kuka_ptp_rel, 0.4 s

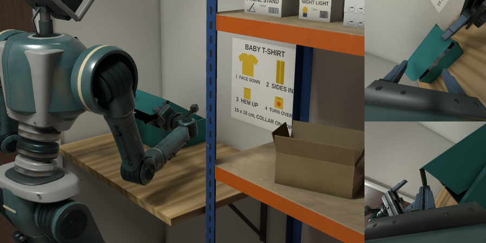R joints 18 -4 -10 82 87 -62 -28, 514 55 168, 29 96 5, 60 -14 -78, 3. L joints 0 20 -14 137 8 -68 -47, 464 166 207, 88 -21 -43, -48 -36 -80, 88. Torso joints 437. Base. Camera -862 -1271 754, 71 63 -31, 66 -76 -1

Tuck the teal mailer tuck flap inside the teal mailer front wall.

R: PTP_REL {A1 0.72, A2 -0.25, A3 0.60, A4 -2.51, A5 1.78, A6 -0.79, A7 -8.45}
R: GRIP(4.4)
L: PTP_REL {A1 4.48, A2 0.07, A3 -1.32, A4 -1.35, A5 1.10, A6 -4.93, A7 -1.00}
